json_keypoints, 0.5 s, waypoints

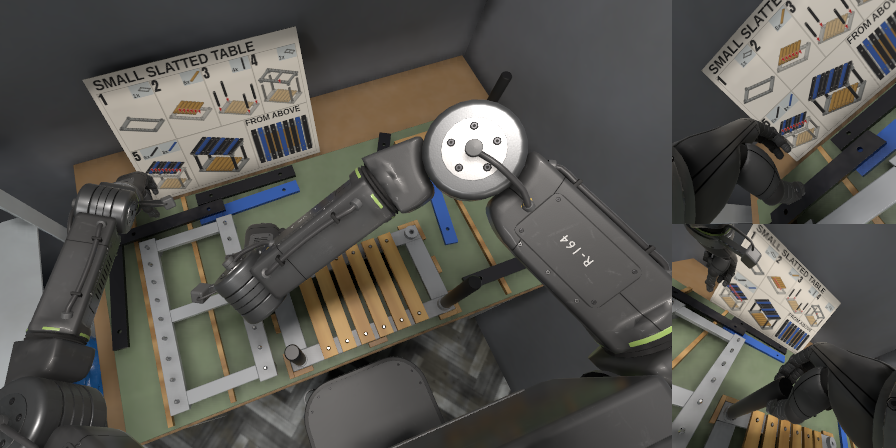R 444 137 203, 0 0 -100, 96 -27 0, 20, tips 13 21 105, 20 55 106, 5 52 106, -8 36 47, -18 35 43. L 655 319 137, 0 0 -100, -100 0 0, 38, tips 13 -14 104, 20 -65 105, 6 -64 105, -9 -34 55, -19 -34 49. Base. Camera 211 103 847, 35 -15 -92, -35 -94 2
{"right": {"points": [444.5, 137.8, 323.5, 425.4, 142.7, 203.5, 463.6, 131.9, 203.5], "thumb": [12.7, 20.7, 105.0], "index": [19.7, 54.5, 105.5], "middle": [5.2, 51.5, 106.2], "ring": [-8.2, 36.4, 46.8], "little": [-18.4, 34.8, 42.5]}, "left": {"points": [654.8, 318.9, 256.6, 625.9, 319.3, 136.5, 684.1, 319.0, 136.6], "thumb": [13.1, -13.7, 104.5], "index": [20.5, -64.6, 105.3], "middle": [5.5, -64.3, 104.9], "ring": [-8.5, -34.2, 55.3], "little": [-18.5, -33.5, 49.2]}, "base": [0.0, 0.0, 0.000]}

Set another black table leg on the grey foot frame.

{"right": {"points": [467.9, 73.2, 361.2, 439.2, 79.3, 241.1, 496.8, 66.0, 241.3], "thumb": [12.5, 10.9, 104.0], "index": [19.7, 65.9, 105.5], "middle": [5.2, 66.1, 105.1], "ring": [-8.2, 35.4, 49.8], "little": [-18.4, 33.8, 45.0]}, "left": {"points": [654.5, 319.4, 256.6, 625.8, 319.8, 136.5, 683.7, 319.6, 136.6], "thumb": [13.2, -13.6, 104.5], "index": [20.5, -64.7, 105.3], "middle": [5.5, -64.4, 104.9], "ring": [-8.3, -34.4, 55.3], "little": [-18.4, -33.5, 49.0]}, "base": [-0.1, -0.2, 0.000]}
